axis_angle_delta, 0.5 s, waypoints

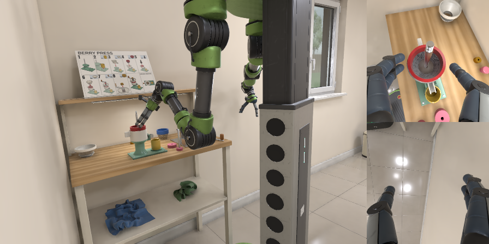R 424 -768 975, 16 14 -98, 99 -7 15, 126, tips 0 -75 146, 12 74 147, -12 74 147. L 570 197 1063, 39 51 -77, 80 -61 0, 87, tips 0 51 145, 12 -51 147, -12 -54 147. Base. Camera -379 836 1255, 69 -70 -18, -72 -69 -7

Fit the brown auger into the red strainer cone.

right position: 0.0 -0.1 -0.1
left position: -2.2 -7.1 4.3; rotation: 0.16 -0.25 -0.96 13.9; gripper: 5.2; thumb: 0.0 -1.7 0.0; index: 0.0 1.9 0.0; middle: 0.0 2.0 0.0
base: 0.0 0.0 0.0
